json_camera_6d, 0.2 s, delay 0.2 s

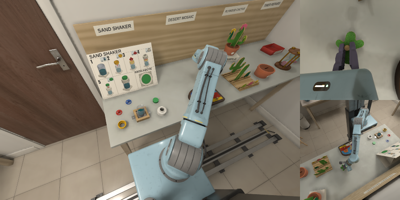R 469 -243 937, 64 30 71, 30 75 -59, 12. Base. Camera 649, 0 -61 -79
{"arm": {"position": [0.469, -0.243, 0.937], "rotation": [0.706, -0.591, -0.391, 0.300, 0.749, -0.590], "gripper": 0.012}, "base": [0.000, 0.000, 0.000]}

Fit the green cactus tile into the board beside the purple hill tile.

{"arm": {"position": [0.459, -0.237, 0.907], "rotation": [0.584, -0.772, -0.250, 0.556, 0.605, -0.570], "gripper": 0.009}, "base": [0.000, 0.000, 0.000]}
